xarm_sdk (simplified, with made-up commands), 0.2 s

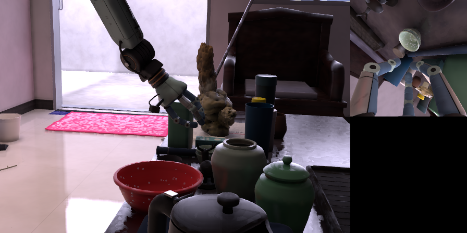R 209 701 126, 41 55 -73, -90 35 -24, 26, tips 0 -28 147, 9 6 147, -20 12 147. Camera 1112 -51 408, -78 58 -22, 59 81 3
arm.set_servo_cartesian([209.2, 700.9, 125.7, -161.6, 39.6, -99.2])
arm.set_gripper_position(155)
arm.move_thumb(0.0, -28.4, 146.9)
arm.move_index(9.4, 6.4, 146.5)
arm.move_middle(-19.9, 11.6, 146.7)

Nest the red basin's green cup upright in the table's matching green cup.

arm.set_servo_cartesian([202.8, 689.8, 149.7, -161.6, 39.4, -99.3])
arm.set_gripper_position(157)
arm.move_thumb(0.0, -28.9, 146.8)
arm.move_index(9.6, 6.3, 146.5)
arm.move_middle(-19.9, 11.1, 146.9)
